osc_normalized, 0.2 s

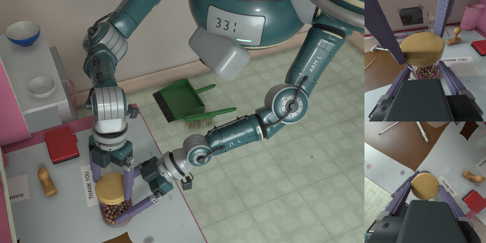R 449 -156 125, 13 -3 -99, -16 -99 0, 73. L 448 -155 51, 57 -65 -50, -75 -66 0, 73. Camera 863 155 869, -64 -23 -73, -36 93 2

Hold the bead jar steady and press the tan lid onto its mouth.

[0.000, 0.000, 0.000, 0.000, 0.000, 0.000, -0.58, 0.000, 0.000, 0.000, 0.000, 0.000, 0.000, -0.59]
